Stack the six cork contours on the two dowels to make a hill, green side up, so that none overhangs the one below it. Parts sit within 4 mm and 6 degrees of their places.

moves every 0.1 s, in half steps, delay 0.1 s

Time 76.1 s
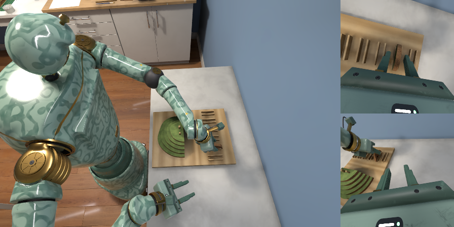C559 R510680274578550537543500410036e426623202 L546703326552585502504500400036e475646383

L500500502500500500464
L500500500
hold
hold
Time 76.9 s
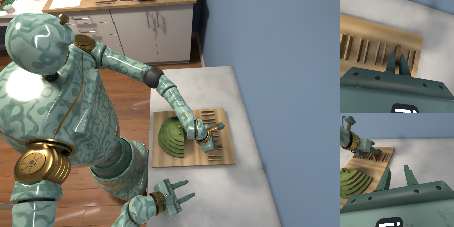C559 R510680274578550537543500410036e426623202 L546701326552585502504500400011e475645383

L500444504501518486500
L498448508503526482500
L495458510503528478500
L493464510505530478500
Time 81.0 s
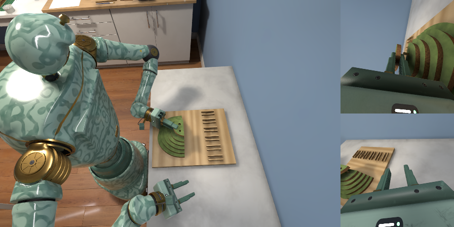C559 R510680274578550537543500410036e426623202 L501687341587506452494600502011e467652431

L500516502
L500512500
L500508500502500502500
L500506500
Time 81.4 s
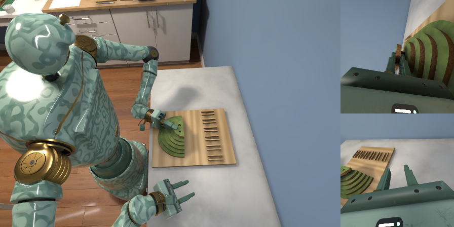C559 R510680274578550537543500410036e426623202 L501690341587506452494600502011e466654431

L498504500500500500500
hold
hold
hold
L498498500500500500514
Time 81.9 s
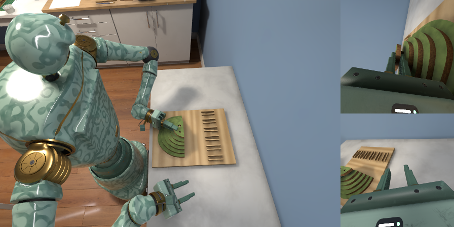C559 R510680274578550537543500410036e426623202 L501691341587507452493600502011e466654430

L498496500500500500505
L498504502
L496506502
R500500502 L486506507e498500502
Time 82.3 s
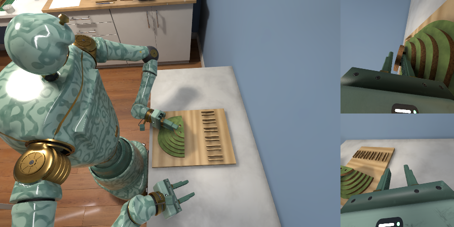C559 R510680274578550537543500410036e426623202 L501690341587506452494600502023e466654431

L477506513
L465506520
L461496526
L470476538
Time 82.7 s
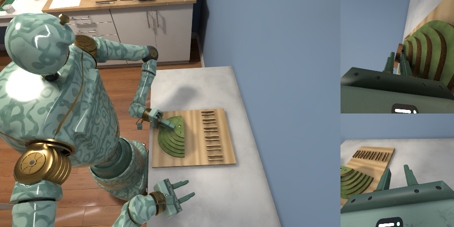C559 R510681275578550537543500410036e426623203 L496691344587507452493600502016e465654432

L485454551500500500513
L501444564
L512444575500500498521e464440582
L510454586e433452598
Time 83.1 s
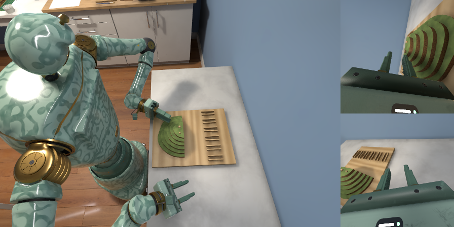C559 R510680275578550537543500410036e426623203 L492683354587507452493600502029e461648444

L505468592498500498512e407464599
L497484594e392472588
L493496592500500500513e388474574
L490498581e403472555
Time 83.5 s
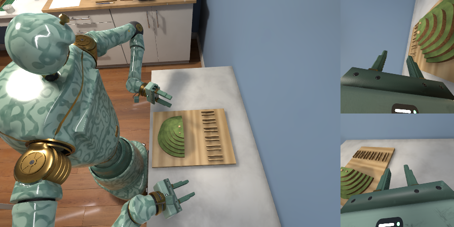C559 R510680275578550537543500410036e426623203 L493676374587507452493600502054e443639464

L491496565e420474538
L496496536500500498500
L499500512
hold
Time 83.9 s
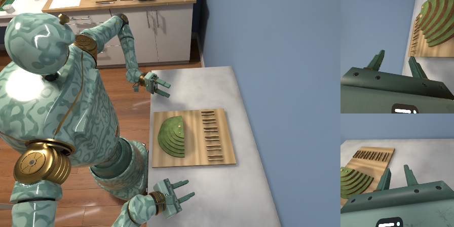C559 R510680275578550537543500410036e426623203 L491676388587507452493600502067e426634473

hold
hold
hold
hold
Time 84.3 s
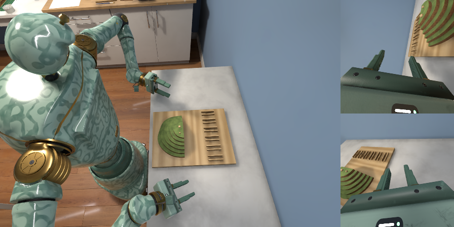C559 R510680275578550537543500410036e426623203 L492676388587507452493600502067e426634473

hold
hold
hold
hold
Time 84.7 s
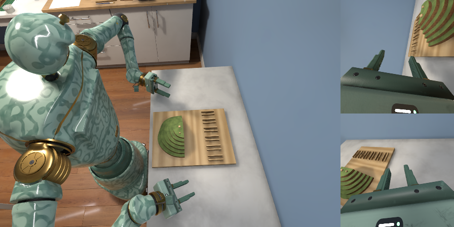C559 R510680275578550537543500410036e426623203 L492676388587507452493600502067e426634473

hold
hold
hold
hold
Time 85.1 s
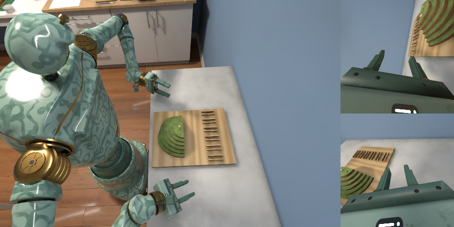C559 R510680275578550537543500410036e426623203 L492676388587507452493600502067e426634473

done
